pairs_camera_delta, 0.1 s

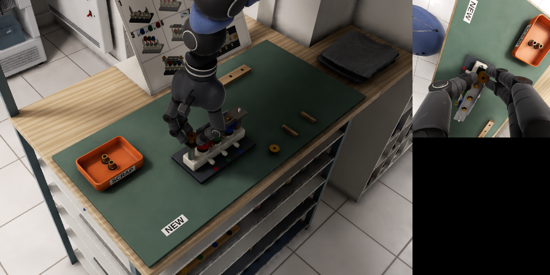R -28 -7 917, -9 66 74, -90 -37 22, 14, tips 0 -18 177, 15 18 178, -15 19 178. Base. Camera 785, 4 -69 -72

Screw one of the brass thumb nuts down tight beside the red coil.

position x=+0 y=+0 z=+1 rotation rx=+0.0 ry=+0.5 rz=-0.1 grip=+7 thumb thumb_x=+0 thumb_y=-4 thumb_z=+0 index index_x=+0 index_y=+5 index_z=+0 middle middle_x=+0 middle_y=+4 middle_z=+0 | base forward=+0 left=+0 turn_left=+0.0
